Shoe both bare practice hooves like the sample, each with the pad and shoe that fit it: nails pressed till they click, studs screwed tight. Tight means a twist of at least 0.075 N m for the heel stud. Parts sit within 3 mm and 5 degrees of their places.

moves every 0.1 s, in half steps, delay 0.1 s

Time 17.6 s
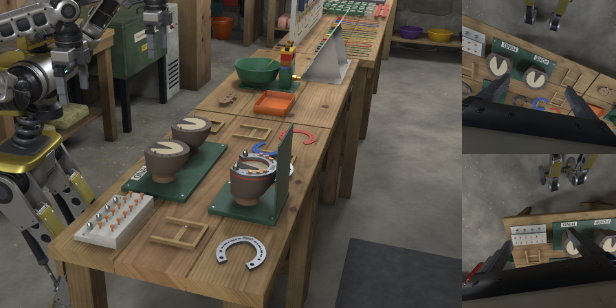C527 R406621576500600500517500599110e344586544 L450613651500600500516500599110e416571713

hold
R500494500 L500496500
R500482500e500482500 L500482500e500482500
R500468500e500466500 L500466500e500464500
R500456500e500456500 L500454500e500458500
R500450500e501456502 L500450500e499458498
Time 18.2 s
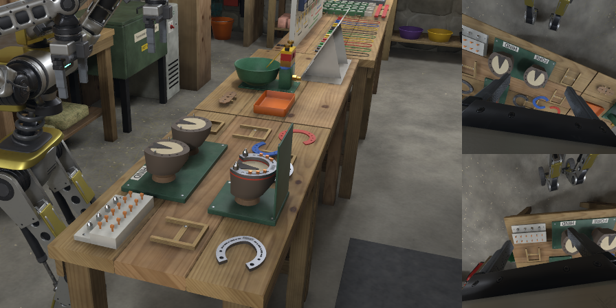C527 R406614576500600500517500599110e344579544 L450606651500600500516500599110e416565713

R500452500e501456502 L500454500e499458498
R500460500e500458500 L500460500e500460500
R500460500e500460500 L500460500e500460500
R500460500e500460500 L500460500e500460500
R500466500e499462498 L500466500e501460502
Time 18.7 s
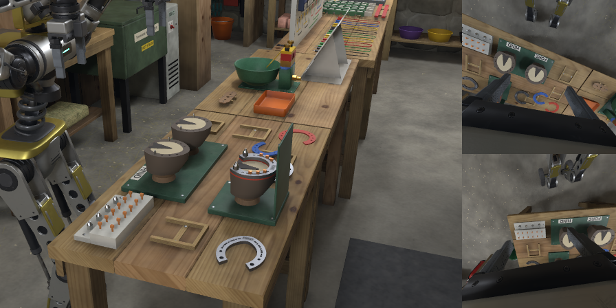C527 R406602576500600500517500599110e345567545 L450594651500600500517500599110e416554713

R500480500e500470496 L500478500e502466504
hold
R500500500
hold
hold
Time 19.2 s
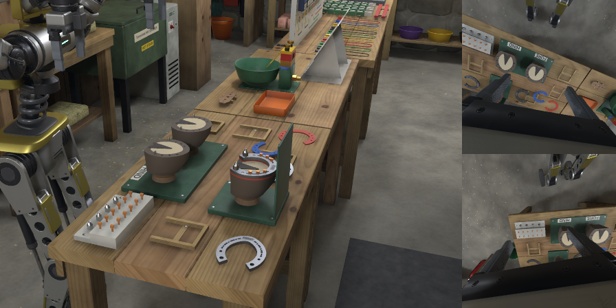C527 R406599576500600500517500599110e344564544 L450591651500600500516500599110e416549713

hold
E504499
E517497
E531495
E533495
hold
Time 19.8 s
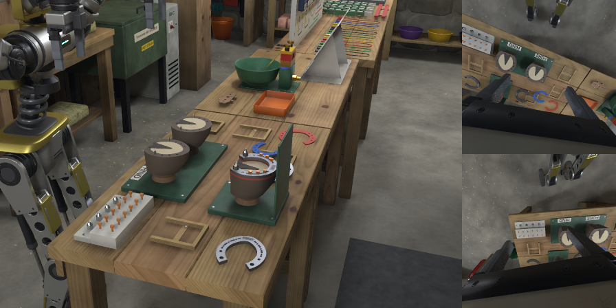C527 R406599576500600500517500599110e344564544 L450591651500600500517500599110e416549713

hold
hold
hold
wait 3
B501500504
B503500516
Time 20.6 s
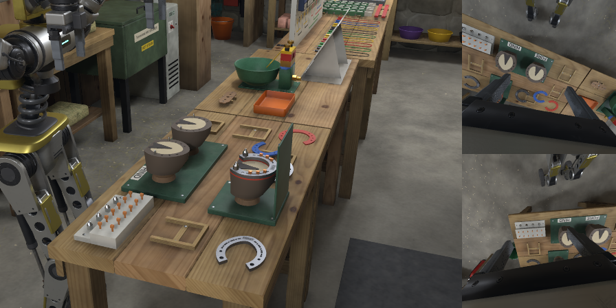C527 R406599576500600500516500599110e345564544 L450591651500600500516500599110e416549714

B507500533
B510500549
R505500503 L503502503 B512501559
B512501561
B511501557
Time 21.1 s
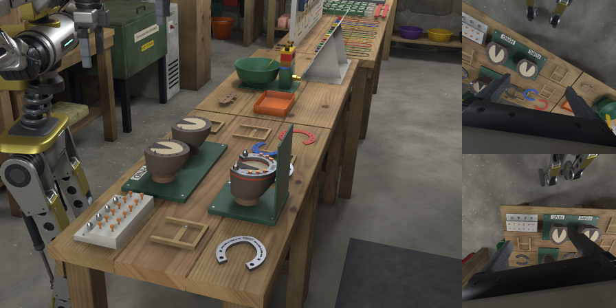C527 R422599585500600500503500600110e365563544 L454591665500600500502500600110e412549722

B509500547
B506500532
B503500514
R496500496 L498498496 B509500502
B523500498
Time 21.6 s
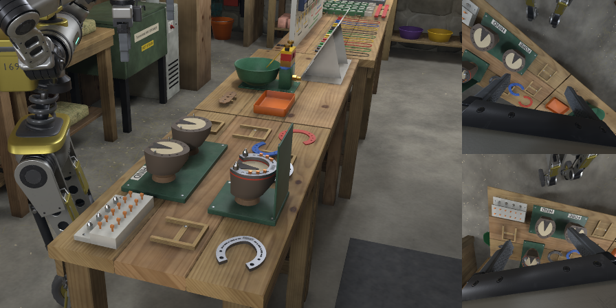C527 R437599597500600500487500599110e387563548 L457592681500600500487500599110e406549731

B537500499
B545500500
B545500500
R498498500 B536500500
B520500500
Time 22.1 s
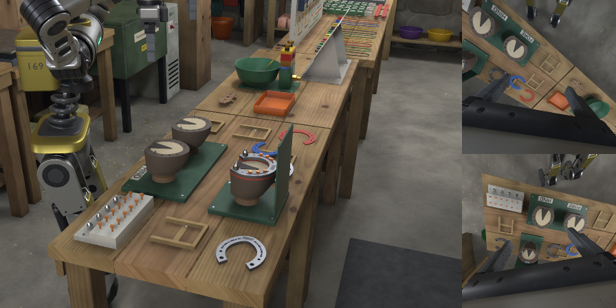C527 R456599598500600500488500599110e405564550 L476592683500600500487500599110e426549733

B506500496
B501500484
B504500469
L504502498 B508500454
R504502498 B512499443
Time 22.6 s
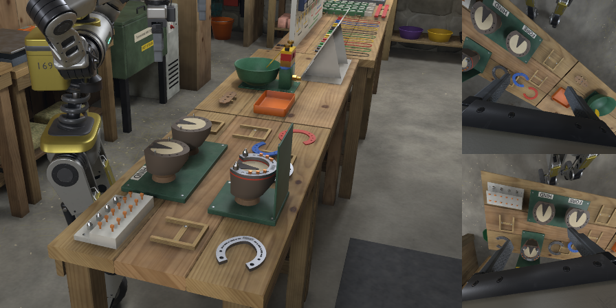C527 R457599594500600500494500600110e403563549 L483591677500600500494500600110e439549729

L500500498 B513499436
B514499434
B513500436
B511500442
B509499453
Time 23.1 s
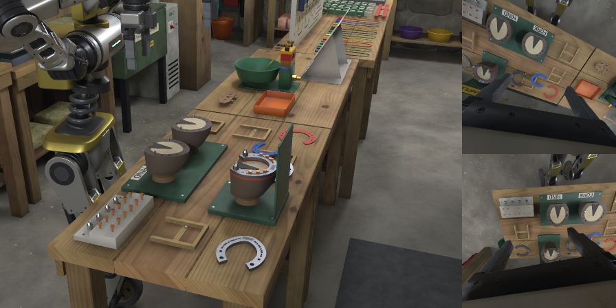C527 R446599578500600500519500598110e381564547 L491591651500600500519500598110e460549713

B507499468
B503500484
R503500503 L502500504
hold
hold
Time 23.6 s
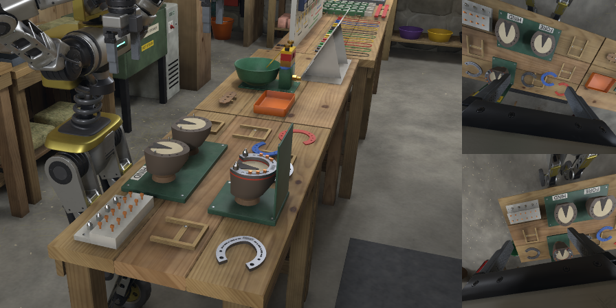C527 R441599573500600500527500596110e376564547 L492591642500600500527500596110e465549708

hold
hold
hold
hold
R500498496502502499500
R502496488503508497500
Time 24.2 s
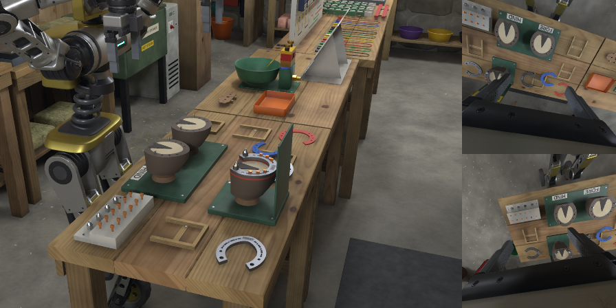C527 R441599573500600500527500596110e376564547 L492591643500600500527500596110e465549708

R504494479506514493500
R506492467509520490500e483522490
R506490454512528488500e477528488
R506492443516534487500e477538482
R506496432520538485500e475548478
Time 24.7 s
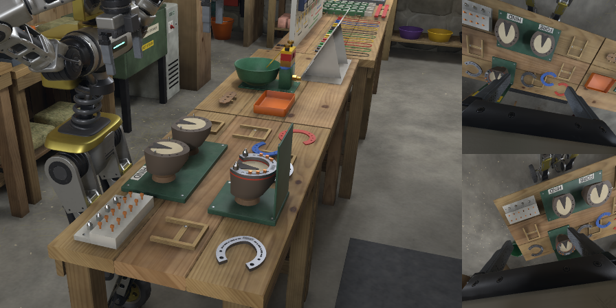C527 R442597564510599508545489589110e371571544 L492591643500600500527500596110e465549708

R507500425523542484500e477556477
R507508419526546485500e484562477
R508520412529548487500e489572474
R512534410534548492500e500574474
R518548414535546496500e511576476
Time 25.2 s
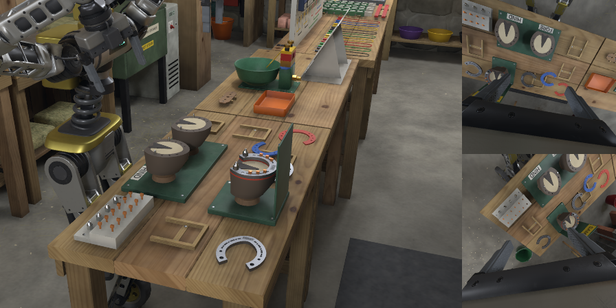C527 R444599544528593523571464561110e367585538 L492591643500600500527500596110e465549708

R526562424537544500500e523578477
R535574435539542505500e536578478
R549582447540540511500e551576483
R560586462536534517500e569572484
R571586478531528522500e579556491
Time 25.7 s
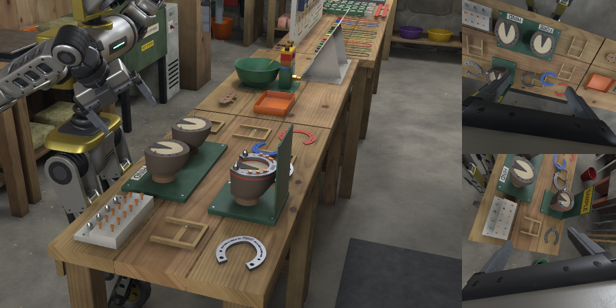C527 R454619523540581543588453506110e380611531 L492591643500600500527500596110e465549708

R583580495525526524500e585536494
R586572509519522529500e588528504
R588560519513518529500e599516508
R587546526504516531500e597498513
R581532527496516532500e595486518
